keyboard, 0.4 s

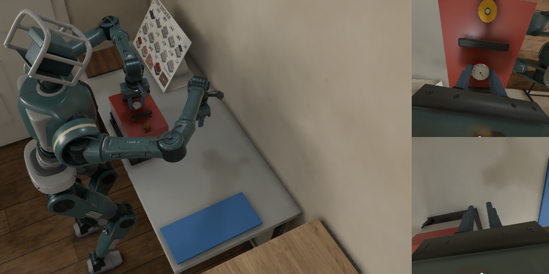R 12 1323 1156, 0 100 0, 46 0 -89, 28. L -247 1319 1236, -1 100 0, -94 -1 -35, 38. Base. Camera 2319, 2 78 63, 100 -3 0

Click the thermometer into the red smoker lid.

L> d1 f16 x10
